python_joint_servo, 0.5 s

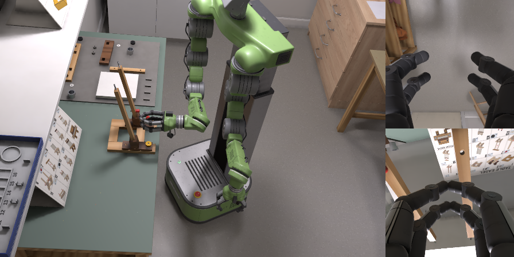R joints -66 7 14 93 54 116 127, 470 59 170, 89 -46 -7, 46 87 16, 0, tips 18 -8 144, 18 5 143, -18 6 146, -18 -5 147. L joints 62 -30 68 74 120 148 30, 241 504 -13, 0 0 -100, -88 47 0, 59, tips 19 38 146, 18 -38 146, -18 -38 146, -18 38 146. Torso joints 625. Base. Camera 945 1208 1579, -36 -55 -76, -89 44 10
right.servo_j([-1.148, 0.114, 0.242, 1.629, 0.941, 2.024, 2.221])
right.gripper.move(0.000)
right.move_thumb(0.018, -0.008, 0.144)
right.move_index(0.018, 0.005, 0.143)
right.move_middle(-0.018, 0.006, 0.146)
right.move_ring(-0.018, -0.005, 0.147)
left.servo_j([1.087, -0.520, 1.190, 1.292, 2.095, 2.577, 0.522])
left.gripper.move(0.059)
left.move_thumb(0.019, 0.038, 0.146)
left.move_index(0.018, -0.038, 0.146)
left.move_middle(-0.018, -0.038, 0.146)
left.move_ring(-0.018, 0.038, 0.146)
torso.move(0.625)
base.move(0.000, 0.000, 0.000)

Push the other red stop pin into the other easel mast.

right.servo_j([-1.179, 0.175, 0.188, 1.491, 0.945, 1.982, 2.222])
right.move_thumb(0.018, -0.004, 0.144)
right.move_index(0.018, 0.001, 0.143)
right.move_middle(-0.018, -0.002, 0.143)
right.move_ring(-0.018, 0.002, 0.143)
left.servo_j([1.087, -0.520, 1.191, 1.291, 2.095, 2.578, 0.521])
left.gripper.move(0.060)
left.move_index(0.018, -0.039, 0.147)
left.move_middle(-0.018, -0.039, 0.147)
